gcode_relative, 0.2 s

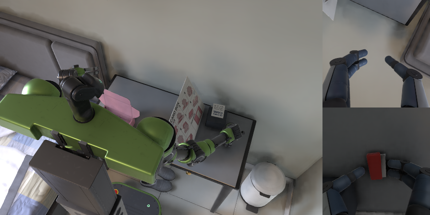R 594 -498 12, 0 -1 -100, -97 -22 0, 46, tips 0 -32 130, 12 31 131, -12 31 131. L 533 336 389, 80 -33 -50, 10 90 -43, 40, tips 0 29 145, 12 -28 146, -12 -28 146. Base. Camera -331 -396 1633, 51 19 -84, 36 -93 1

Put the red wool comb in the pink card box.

T1 G91 G1 X0.1 Y0.1 Z-2.5 A0.0 B0.0 C0.0 S46.4
